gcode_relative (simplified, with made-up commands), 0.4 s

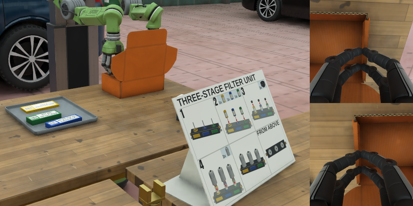R 572 -134 99, 0 0 -100, -3 100 0, 0, tips 19 -6 146, 18 4 147, -18 5 147, -18 -5 147. L 564 83 98, 0 0 -100, -2 100 0, 0, tips 19 8 146, 18 -5 147, -18 -7 146, -18 6 146. Base. Camera 2145 -1054 602, -76 56 -33, 58 81 3

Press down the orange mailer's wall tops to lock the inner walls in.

T1 G91 G1 X-0.6 Y-0.3 Z-8.5
T1 M100 (thumb) -0.8 -2.0 0.2
T1 M100 (index) 0.0 2.5 0.2
T1 M100 (middle) 0.0 1.8 0.4
T1 M100 (ring) 0.0 -1.8 0.4
T2 G91 G1 X-0.2 Y-0.2 Z-9.2
T2 M100 (thumb) 0.1 -9.8 -5.2
T2 M100 (index) 0.0 12.9 -8.2
T2 M100 (middle) 0.0 13.0 -7.6
T2 M100 (ring) 0.0 -13.5 -7.4
